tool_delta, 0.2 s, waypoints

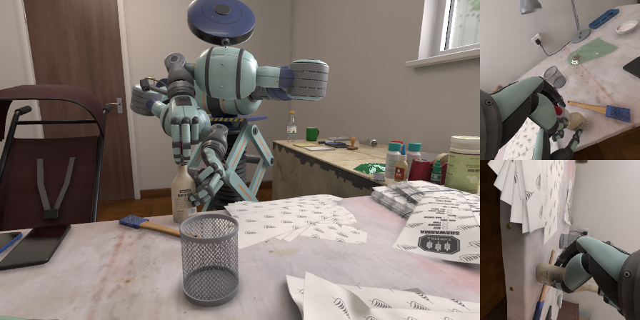R -115 208 599, -63 56 -54, 62 -5 -78, 22, tips 16 28 124, 23 64 126, 6 66 125, -10 43 56. L -132 110 594, 1 100 0, -31 0 95, 20, tips 15 -29 124, 23 -63 125, 6 -64 125, -10 -44 55. Camera 260, 0 20 98, 100 1 0

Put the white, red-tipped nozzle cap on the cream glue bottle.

R500500501500500500485t505528489i499485495m500488495r500500500 L500500505500500500485t500492498i500504499m500504498r500500500
